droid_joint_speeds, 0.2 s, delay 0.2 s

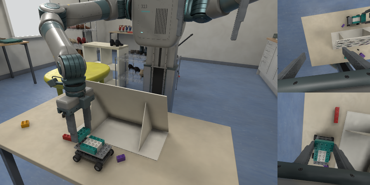R joints 83 16 -110 75 89 -67 -30, 676 -77 846, 0 0 -100, -100 0 0, 63. L joints 114 50 -95 108 109 -98 58, 551 286 1215, 0 0 -100, 0 -100 0, 128. Torso joints 782. Base. Camera 1050 301 1249, -84 -34 -42, -39 92 3

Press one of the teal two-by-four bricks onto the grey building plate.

[-0.10, -0.04, 0.00, -0.10, -0.05, 0.05, -0.04, 0.64, 0.00, 0.00, 0.00, 0.00, 0.00, 0.00, 0.00, 0.00, 0.000, 0.000, 0.000, 0.00]
